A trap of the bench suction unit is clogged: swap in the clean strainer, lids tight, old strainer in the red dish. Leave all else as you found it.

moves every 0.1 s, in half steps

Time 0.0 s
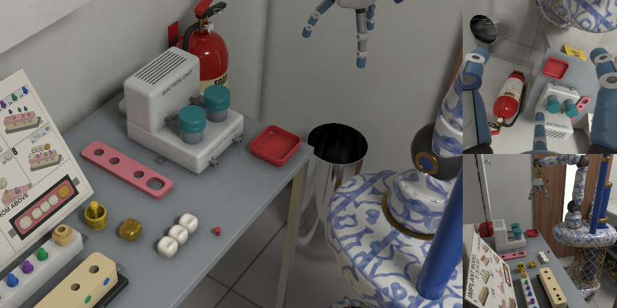C543 R566681535501600500427501431142t500418647i571541647m429541647e611616467

hold
B499503500
B498511500
B496522500
B494530500
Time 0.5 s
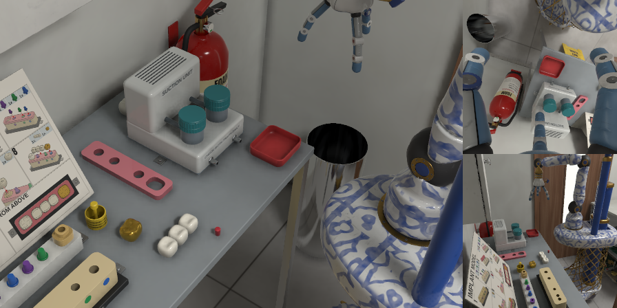C543 R562682530501600500427500431142t500418647i571541647m429541647e608616463

B493535500
B493536500
B494534500
B495528500
B496518500
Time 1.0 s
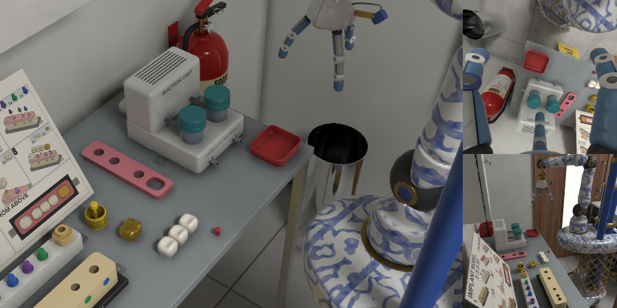C543 R552681515501600500427501431142t500418647i571541647m429541647e597616448

hold
hold
hold
hold
hold
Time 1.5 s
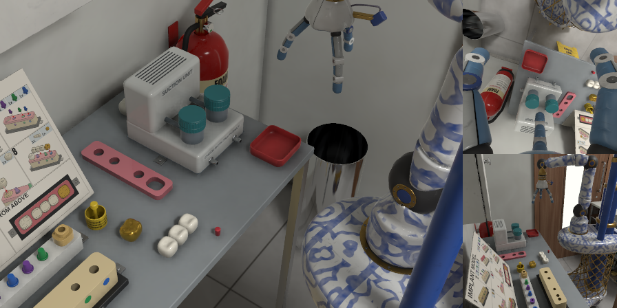C543 R552681515501600500427501431142t500418647i571541647m429541647e596616447

hold
R482504510500546500500t500503500i497499500m503499500
R464508517500590500500t500509500i493496500m507496500
R455512522498606501500t500512500i490494500m510494500
R455512522498608501500t500511500i491494500m509494500
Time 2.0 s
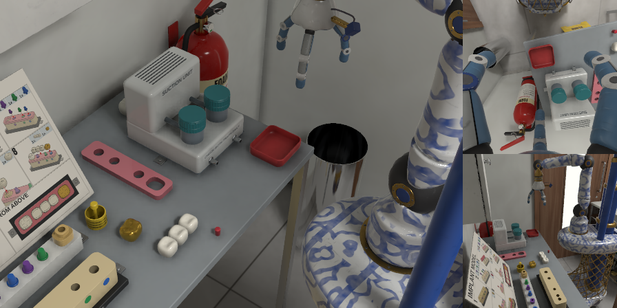C543 R545683518501600500402501479132t500426647i564537647m436537647e591616451

R459512520500606500500t500508500i491495500m509495500
R459514520500606500500t500506500i491495500m509495500
R457514521501608502500t500505500i491495500m509495500
R457514521501608502500t500505500i491495500m509495500
R459514520500606500500t500506500i491495500m509495500
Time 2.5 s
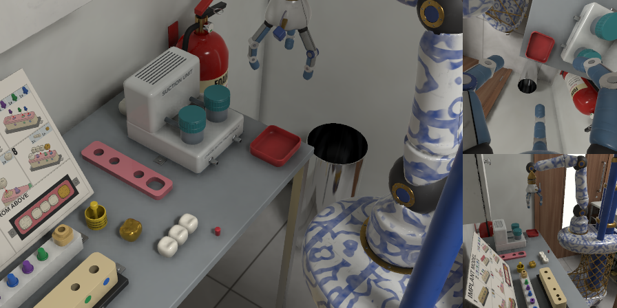C543 R532687524501600499438501579102t500438647i550529647m450529647e583616460

R459514520500608500500t500507500i490494500m509494500
R459514520501606502500t500508500i490494500m510494500
R459516520501606502500t500508500i491494500m509494500
R459516520501606502500t500508500i496498500m504498500
R459518520500606500500t500508500i496498500m504498500
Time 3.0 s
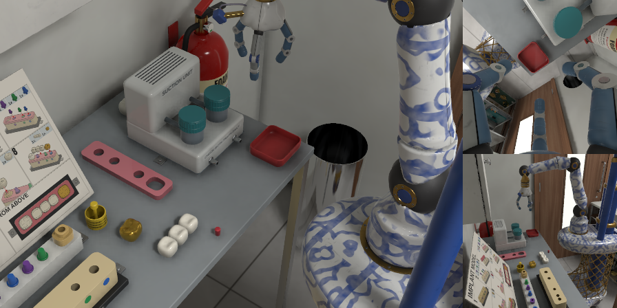C543 R521692530500600500534500594076t500450647i538522647m462522647e574619468

R460518519500608500500t500509500
R460520519500608500500t500502499i494497499m506497499
R459520517501608502500t500510498i485491496m516491496
R460522519501606502500t500501500i499499500m501499500
R462524518500606500500t500503500i504502500m496502500
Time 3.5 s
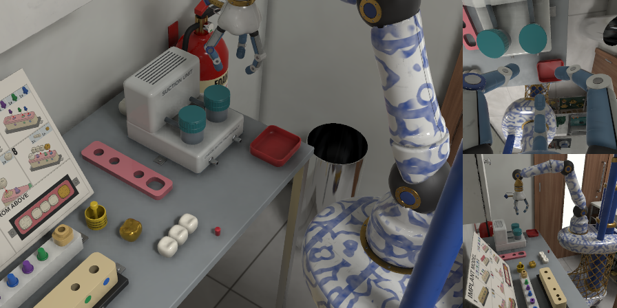C543 R510698535500600500598500520057t500459646i529517646m471517646e564623474

R462526518500608500500t500499501
R466530516500606500500
R469532514500602500500
R480526509500580500500
R489520504500558500500
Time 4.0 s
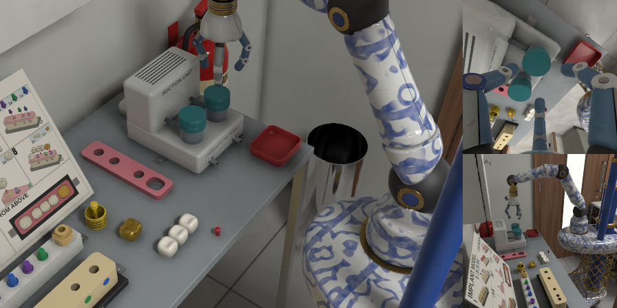C543 R502705538501600500578499437067t500458647i536521646m464521646e554628477

R495520503500546500500e461514478
R496524505500542500500e429526457
R492514502500534500500e432530455
Re463518474
hold
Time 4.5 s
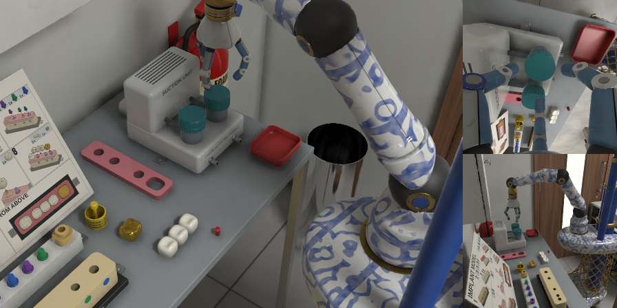C543 R501708539500600499557499418067t500458647i536521646m464521646e541634470

hold
R500500500500500500500
R500508500
R501526502500498500500
R501540502500496500500
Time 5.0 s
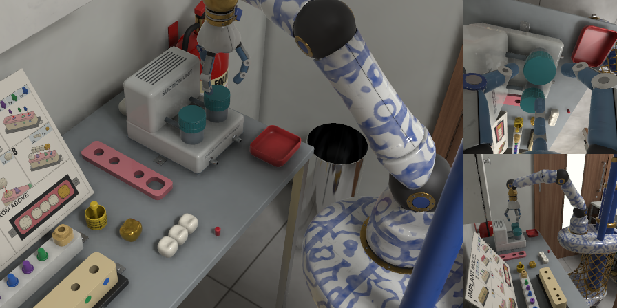C543 R501712539500600499558499418067t500458647i536521646m464521646e540634470

R500546500500494500500
R500544500502494499500
R501536502503496501500
R500524500501498502500
hold
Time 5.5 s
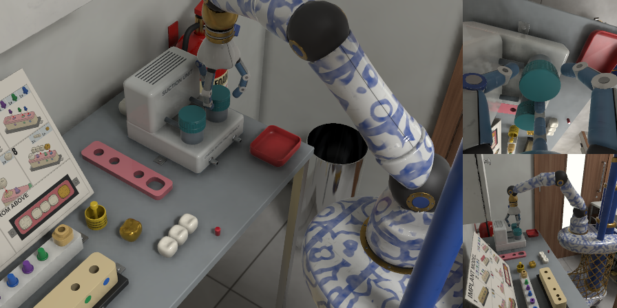C543 R501722539500600500561500421067t500458647i536521646m464521646e538636471

R500502500
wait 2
Rt500505500i496498501m504498501
Rt500511500i491495501m509495501
Rt500504500i496498500m504498500
Rt500512497i485491496m515491496
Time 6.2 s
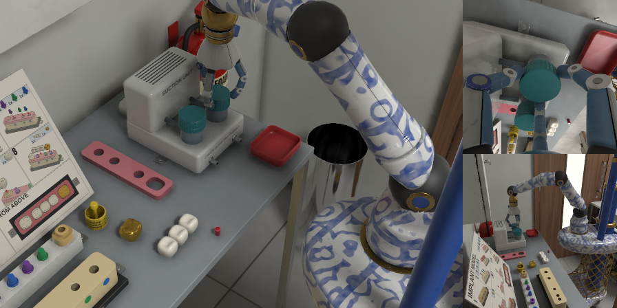C543 R501722539500600500561500421053t500467646i529517646m469518647e538636470

Rt500518493i477487489m525486489
Rt500523491i472484486m530483485
R501498502500480500500t500521492
R501498502500438500500i474485487
R500498500501404502500i476484488m530485487
R500496500501394502500i478483488m531487487
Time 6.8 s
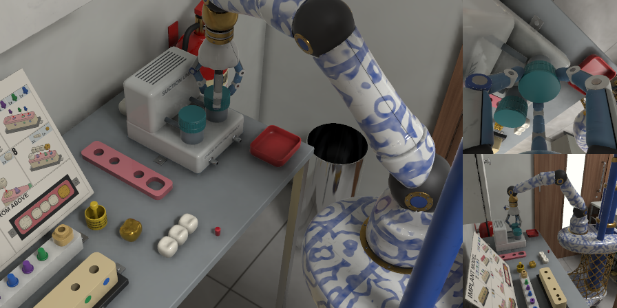C543 R501722539500600500592500460051t500467646i527517645m468516646e541635472

R502496499502394499500
R503496501503394501500
R503496501501392502500
R503496501500394500500
R503496501503394501500
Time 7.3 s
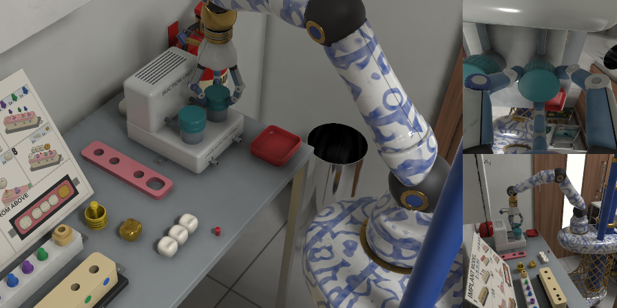C543 R500722539500600500582500557051t500467646i528515645m470517646e545633477

R504496503503394501500
R504496503501396502500
R504496503501396502500t500522491i474487488
R504496503501394502500
R504494503503394501500
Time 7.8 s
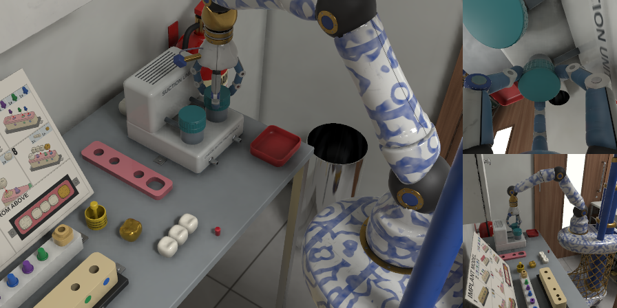C543 R500722539500600500497500600051t500466646i529514646m471517646e550631480

R505494504503396501500
R505494504500394500500
R505494504500394500500i472488487m526485488
R503494505501394502500
R503494505501394502500
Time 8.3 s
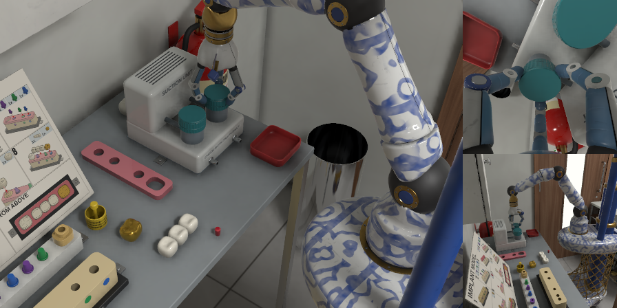C543 R501722539500600500414500551051t500467646i530515646m472518646e554631484

R503494505501394502500t500521492m524484488
R503494505501396502500
R503494505503394501500
R503494505503396501500i471488486
R503494505500394500500
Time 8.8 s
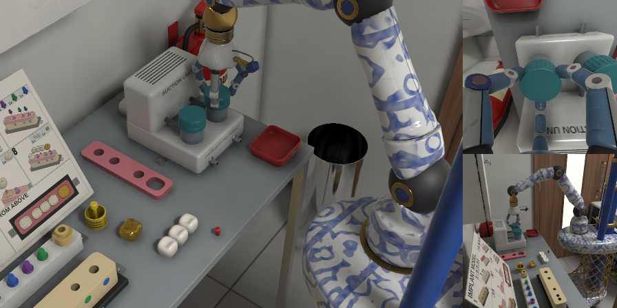C543 R501722539500600500411500455051t500468646i529516646m471518646e558631488

R503494505500396500500m525483487
R502494504501394502500
R502494504503394501500
R500492504503394501500
R502492504500394500500
